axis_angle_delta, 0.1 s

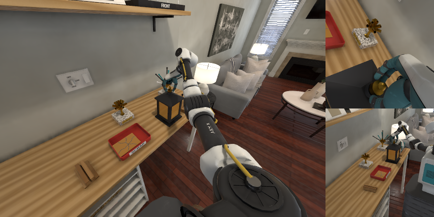R 566 -500 258, 0 0 -100, 76 65 0, 32, tips 15 23 124, 24 70 125, 6 71 125, -10 40 66, -21 40 59. Base. Head -37 38. Camera 66 -58 625, 62 -47 -62, -61 -80 0

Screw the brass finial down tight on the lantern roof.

position: 0.0 -0.1 0.0; rotation: -0.38 0.14 -0.91 0.3; gripper: 3.1; thumb: 0.0 0.1 0.0; index: 0.0 -0.2 0.0; middle: 0.0 -0.1 0.0; little: 0.0 0.0 0.0
base: 0.0 0.0 0.0
